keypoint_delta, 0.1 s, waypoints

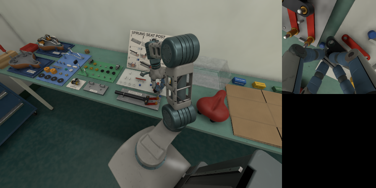R 132 608 533, 24 95 -19, 60 1 80, 31, tips 0 -25 157, 13 0 157, 0 25 157, -13 0 157. Camera 1463, 0 79 61, 100 0 0

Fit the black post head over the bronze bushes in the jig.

R506469475498506525474506505t500510496i485500491m500483492r517500490
